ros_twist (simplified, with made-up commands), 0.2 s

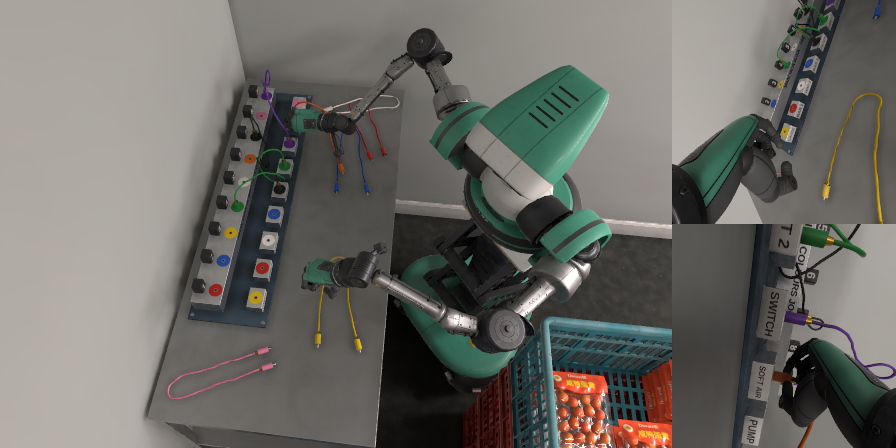R 361 -691 54, -5 -90 -44, 98 -14 17, 0, tips 12 38 104, 18 60 108, 7 45 63, -10 43 56, -22 42 51. L 620 -46 177, 25 8 -96, -31 95 -1, 11, tips 18 -28 106, 18 -65 108, 6 -44 74, -10 -40 66, -22 -39 60. Base. Camera 846 467 1412, -25 -45 -86, -86 51 -2

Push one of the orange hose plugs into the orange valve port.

right_twist: {linear: {x: -0.004, y: 0.000, z: -0.002}, angular: {x: -0.02, y: -0.12, z: -0.02}}
right_gripper: {position: 0.000}
right_thumb: {thumb_x: 0.000, thumb_y: 0.000, thumb_z: 0.000}
right_index: {index_x: 0.000, index_y: 0.000, index_z: 0.000}
right_middle: {middle_x: 0.000, middle_y: 0.000, middle_z: 0.000}
right_ring: {ring_x: 0.000, ring_y: 0.000, ring_z: 0.000}
right_little: {little_x: 0.000, little_y: 0.000, little_z: 0.000}
left_twist: {linear: {x: 0.000, y: 0.000, z: 0.000}, angular: {x: 0.00, y: 0.00, z: 0.00}}
left_gripper: {position: 0.012}
left_thumb: {thumb_x: 0.000, thumb_y: 0.000, thumb_z: 0.000}
left_index: {index_x: 0.000, index_y: 0.000, index_z: 0.000}
left_middle: {middle_x: 0.000, middle_y: 0.000, middle_z: 0.000}
left_ring: {ring_x: 0.000, ring_y: 0.000, ring_z: 0.000}
left_little: {little_x: 0.000, little_y: 0.000, little_z: 0.000}
cmd_vel: {linear: {x: 0.000, y: 0.000}, angular: {z: 0.00}}
